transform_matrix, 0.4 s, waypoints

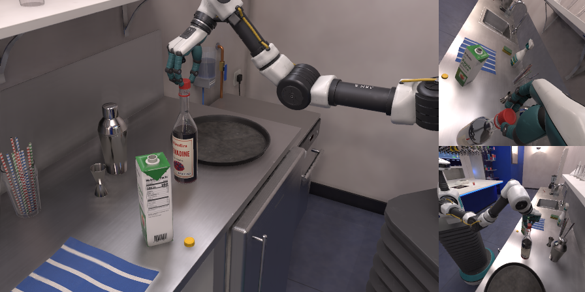R 505 -569 322, 6 3 -100, 93 37 7, 25, tips 15 26 124, 24 65 126, 6 67 125, -10 43 55, -22 42 50. Camera 763 513 746, -27 -83 -49, -95 30 2
matrix: -0.373 0.926 0.062 0.505 0.928 0.372 0.025 -0.569 0.000 0.067 -0.998 0.322; gripper: 0.025; thumb: 0.015 0.026 0.124; index: 0.024 0.065 0.126; middle: 0.006 0.067 0.125; ring: -0.010 0.043 0.055; little: -0.022 0.042 0.050

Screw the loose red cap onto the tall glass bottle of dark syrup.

matrix: -0.370 0.927 0.063 0.504 0.929 0.369 0.024 -0.568 -0.001 0.068 -0.998 0.309; gripper: 0.010; thumb: 0.016 0.042 0.120; index: 0.023 0.057 0.123; middle: 0.006 0.058 0.122; ring: -0.010 0.043 0.056; little: -0.022 0.042 0.051
